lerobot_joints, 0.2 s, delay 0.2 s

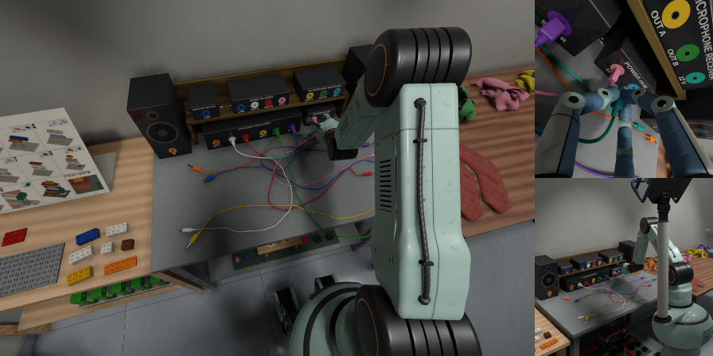R joints 17 43 114 -6 -48 65, 609 -183 86, 86 -20 -46, 2 -90 43, 6, tips 0 -15 146, 4 2 145, -11 8 146. Torso joints 260. Base. Head -15 58. Camera 40 192 714, 51 -14 -85, -26 -97 0
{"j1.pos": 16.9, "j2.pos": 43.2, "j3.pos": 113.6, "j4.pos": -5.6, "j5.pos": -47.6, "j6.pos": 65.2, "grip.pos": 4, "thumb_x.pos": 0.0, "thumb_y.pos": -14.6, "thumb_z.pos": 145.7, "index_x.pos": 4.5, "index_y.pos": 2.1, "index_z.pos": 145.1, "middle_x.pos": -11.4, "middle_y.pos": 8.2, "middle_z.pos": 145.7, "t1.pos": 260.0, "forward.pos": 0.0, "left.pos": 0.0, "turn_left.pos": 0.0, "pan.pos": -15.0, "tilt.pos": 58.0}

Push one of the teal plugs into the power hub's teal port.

{"j1.pos": 22.6, "j2.pos": 49.8, "j3.pos": 104.2, "j4.pos": -13.3, "j5.pos": -45.4, "j6.pos": 68.9, "grip.pos": 0, "thumb_x.pos": 0.0, "thumb_y.pos": -9.1, "thumb_z.pos": 142.7, "index_x.pos": 3.0, "index_y.pos": 0.1, "index_z.pos": 144.1, "middle_x.pos": -7.4, "middle_y.pos": 4.6, "middle_z.pos": 143.2, "t1.pos": 260.0, "forward.pos": 0.0, "left.pos": 0.0, "turn_left.pos": 0.0, "pan.pos": -14.9, "tilt.pos": 57.9}
